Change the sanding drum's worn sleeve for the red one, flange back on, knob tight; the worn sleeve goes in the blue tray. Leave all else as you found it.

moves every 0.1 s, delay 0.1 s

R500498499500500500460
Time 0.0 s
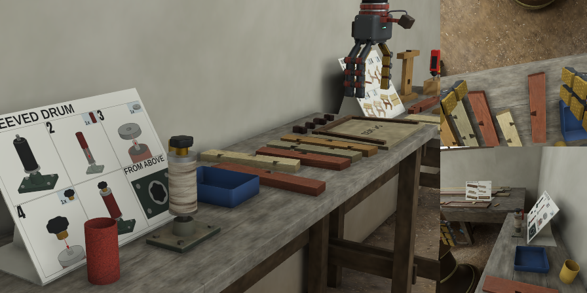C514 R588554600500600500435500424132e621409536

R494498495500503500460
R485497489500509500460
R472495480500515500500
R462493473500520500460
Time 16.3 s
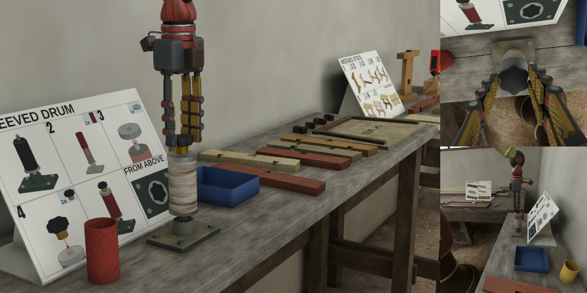C514 R483560532500600500555500583045e567431509

hold
R502498500500500500500
hold
hold
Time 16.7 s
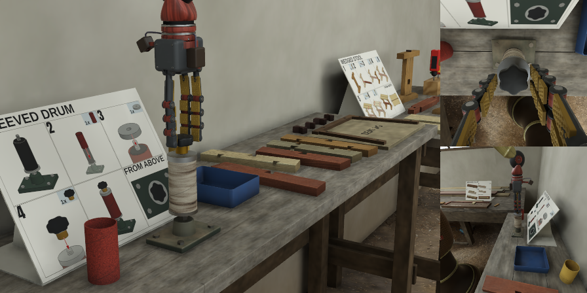C514 R483560532500600500550500586055e567431509

hold
R501498500500512500500
R501498500500534500500
R502498500500551500500
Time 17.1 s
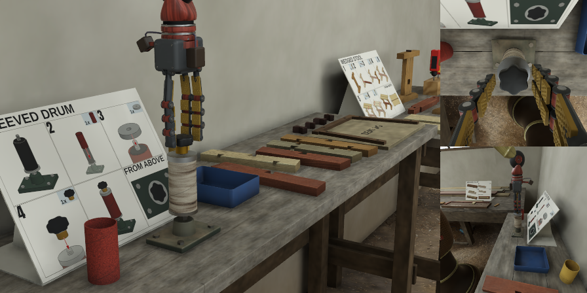C514 R483560532500600500554500584057e567431509

R502498500500557500500
R502498500500557500500
R501498500500558500500
R501498500500558500500
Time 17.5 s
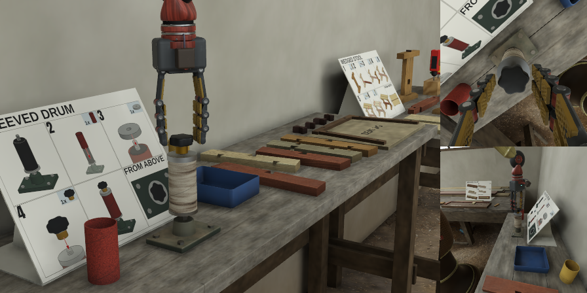C514 R483560532500600500597500525057e567431509

R502498500500558500500
R502498500500557500500
R502498500500557500500
R501498500500558500500
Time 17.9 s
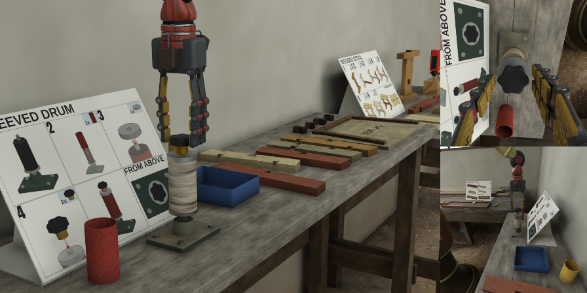C514 R483560532500600500585500447057e567431509

R501498500500558500500
R502498500500558500500
R502498500500557500500
R502498500500557500500
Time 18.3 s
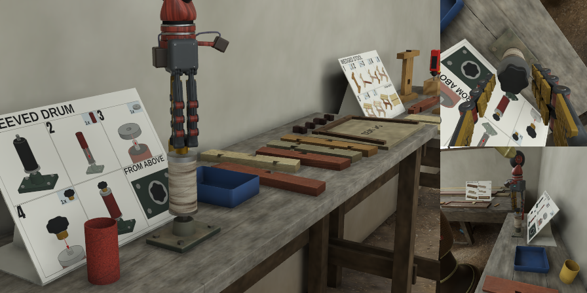C514 R483560532500600500521500402057e567431509

R502498500500558500500
R502498500500558500500
R502498500500558500500
R501498500500557500500
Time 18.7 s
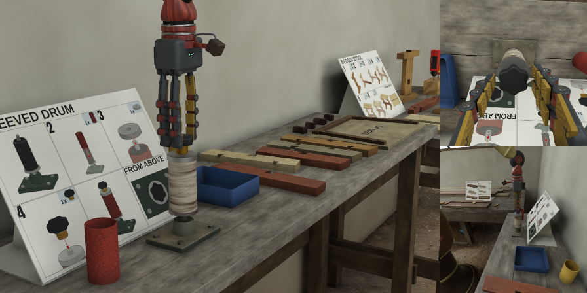C514 R483560532500600500444500417057e567431509

R501498500500558500500
R501498500500558500500
R502498500500558500500
R502498500500557501500
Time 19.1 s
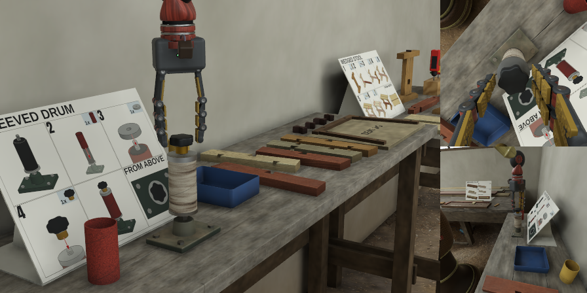C514 R483560532500600500401500483057e567431509

R502498500500557501500
R502498500500557500500
R502498500500558500500
R501498500500546500500
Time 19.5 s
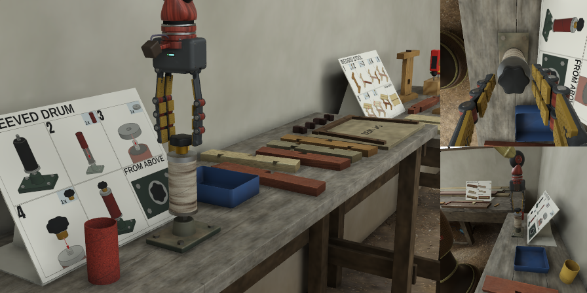C514 R483560532500600500419500559057e567431509

R501498500500524500500
R502498500500507500500
hold
hold
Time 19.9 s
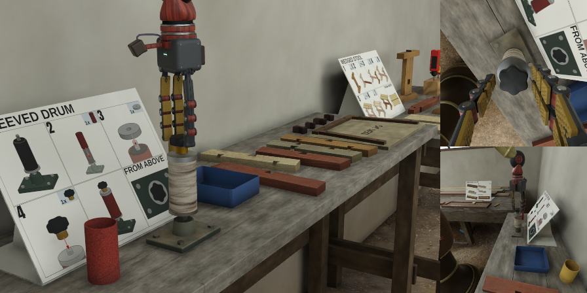C514 R483560532500600500451500587057e567431509

R501498500500499501475
hold
R501498500500500500500
R502498500
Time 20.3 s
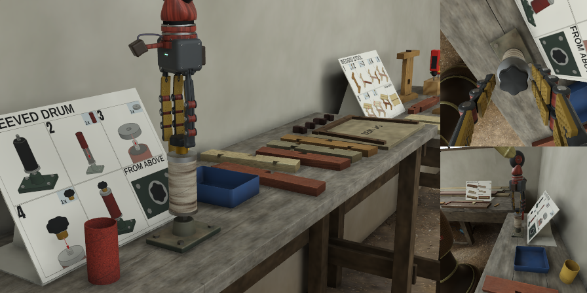C514 R483560532500600500450500587057e567431509

hold
hold
hold
hold
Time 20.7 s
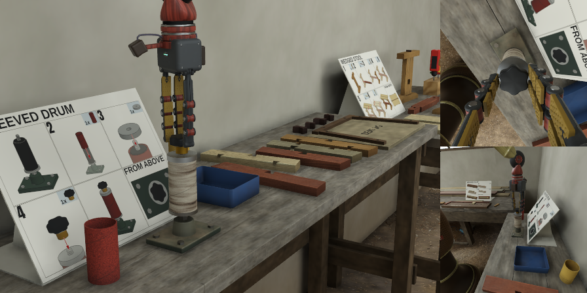C514 R483560532500600500450500587045e567431509

hold
hold
R502498500500497500500
R502498500500478500500
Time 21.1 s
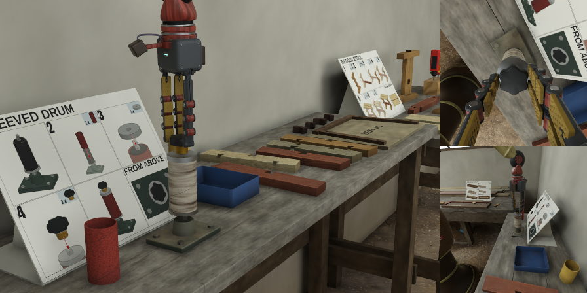C514 R483560532500600500450500587045e567431509

R502498500500457500500
R502498500500444500500
R502498500500442500500
R501498500500442500500
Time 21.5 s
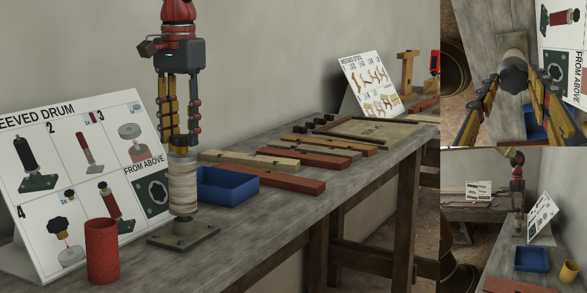C514 R483560532500600500415500553045e567431509

R501498500500442500500
R501498500500442500500
R501498500500443500500
R501498500500443500500
